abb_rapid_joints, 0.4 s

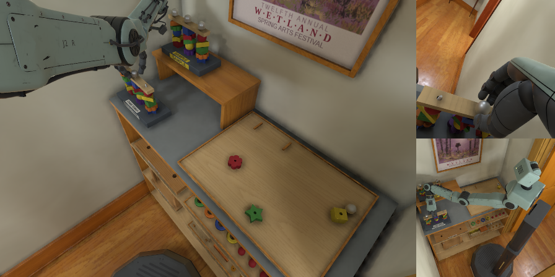R joints -17 56 36 35 -110 -114, 640 276 178, -2 2 -100, -75 66 3, 27, tips 19 33 148, 31 79 150, 8 79 150, -13 48 80. Torso joints 833. Base. Camera 55 -283 678, 59 25 -76, 39 -92 0
MoveAbsJ [-17.0,55.7,36.3,34.7,-110.5,-114.3], vmax, fine, tool0;
g_MoveTo 27.5;
Set_thumb [19.2,32.8,148.3];
Set_index [30.5,79.5,149.6];
Set_middle [8.5,79.3,149.5];
Set_ring [-13.4,48.1,79.7];
Set_torso [832.7];
Set_base [0.0,0.0,0.0];

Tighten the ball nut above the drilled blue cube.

MoveAbsJ [-16.9,54.8,38.3,35.0,-110.6,-112.6], vmax, fine, tool0;
g_MoveTo 21.3;
Set_thumb [19.2,36.3,148.2];
Set_index [30.5,76.0,149.6];
Set_middle [8.5,75.3,149.5];
Set_ring [-13.4,48.0,79.1];
